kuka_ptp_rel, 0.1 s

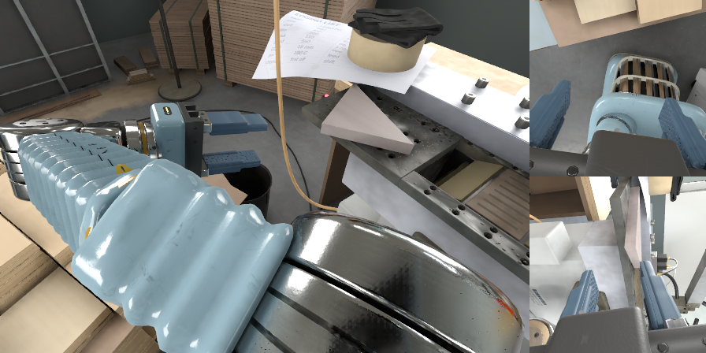R joints -105 38 -80 110 -48 113 20, 293 -199 626, -19 -96 -22, 2 -23 97, 46. L joints -20 7 2 79 -19 102 19, 424 204 604, 0 0 -100, 0 -100 0, 94. Torso joints 255. Camera 38 -44 871, 57 -39 -73, -57 -82 0

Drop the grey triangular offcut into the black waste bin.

R: PTP_REL {A1 -1.74, A2 0.25, A3 -1.55, A4 4.12, A5 -2.67, A6 -1.88, A7 2.02}
L: PTP_REL {A1 0.02, A2 -0.03, A3 -0.01, A4 0.13, A5 0.01, A6 -0.10, A7 0.00}
